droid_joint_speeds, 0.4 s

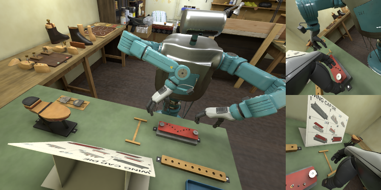R joints 127 19 -109 111 85 -99 145, 490 -114 987, 7 7 -100, 55 -83 -2, 63, tips 15 8 125, 24 85 125, 7 86 125. L joints 100 42 -81 92 119 -73 -46, 494 124 983, -7 -2 -100, 8 100 -2, 62, tips 15 -8 125, 24 -85 126, 6 -86 125. Torso joints 236. Base. Camera 939 -107 1478, -73 -15 -66, -25 97 6

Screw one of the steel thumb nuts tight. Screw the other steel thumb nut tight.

[0.20, 0.81, 0.03, 0.86, -0.44, 0.29, -0.24, 0.34, 0.000, 0.000, 0.000, 0.000, 0.000, 0.000, 0.000, 0.000, 0.000, 0.04, 0.34, 0.02, 0.27, 0.02, 0.14, 0.66, 0.34, 0.000, 0.000, 0.000, 0.000, 0.000, 0.000, 0.000, 0.000, 0.000, 0.000, 0.000, 0.000, 0.000]
